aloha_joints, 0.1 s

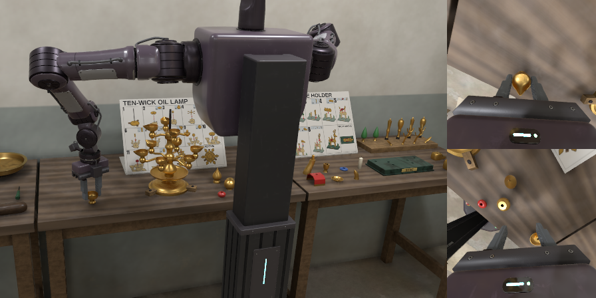R joints 101 38 -126 120 -60 -6 -65, 370 -152 920, 0 1 -100, 79 -61 0, 62. L joints 74 81 -115 105 -51 -12 -44, 329 416 822, 0 0 -100, 45 -89 0, 39. Torso joints 811. Base. Camera -1130 516 1536, 87 -34 -35, -34 -94 6
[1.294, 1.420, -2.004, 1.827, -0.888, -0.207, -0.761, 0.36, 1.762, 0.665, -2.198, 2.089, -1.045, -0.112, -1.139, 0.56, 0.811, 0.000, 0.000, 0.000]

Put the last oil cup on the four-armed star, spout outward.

[1.344, 1.481, -1.946, 1.951, -1.007, -0.235, -0.652, 0.27, 1.762, 0.667, -2.199, 2.090, -1.044, -0.113, -1.140, 0.56, 0.811, 0.000, 0.000, 0.000]
